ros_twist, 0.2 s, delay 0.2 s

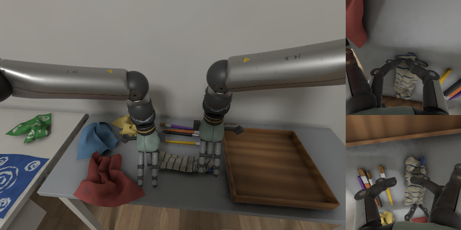R 529 -82 58, 0 0 -100, -100 3 0, 27, tips 0 -23 129, 23 103 129, 0 21 130, -23 100 131. L 485 104 21, -13 -13 -98, 99 -3 -12, 8, tips 0 14 145, 23 -102 129, 0 -11 147, -23 -102 130. Base. Camera 139 8 552, 75 7 -66, 9 -100 0

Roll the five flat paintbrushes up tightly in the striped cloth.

right_twist: {linear: {x: -0.086, y: -0.032, z: -0.037}, angular: {x: 0.00, y: -0.02, z: 0.00}}
right_gripper: {position: 0.026}
right_thumb: {thumb_x: 0.000, thumb_y: 0.000, thumb_z: 0.000}
right_index: {index_x: 0.000, index_y: 0.000, index_z: 0.000}
right_middle: {middle_x: 0.000, middle_y: 0.000, middle_z: 0.000}
right_ring: {ring_x: 0.000, ring_y: 0.000, ring_z: 0.000}
left_twist: {linear: {x: 0.000, y: 0.000, z: 0.000}, angular: {x: 0.00, y: 0.00, z: 0.00}}
left_gripper: {position: 0.009}
left_thumb: {thumb_x: 0.000, thumb_y: 0.000, thumb_z: 0.000}
left_index: {index_x: 0.000, index_y: 0.000, index_z: 0.000}
left_middle: {middle_x: 0.000, middle_y: 0.000, middle_z: 0.000}
left_ring: {ring_x: 0.000, ring_y: 0.000, ring_z: 0.000}
cmd_vel: {linear: {x: 0.000, y: 0.000}, angular: {z: 0.00}}
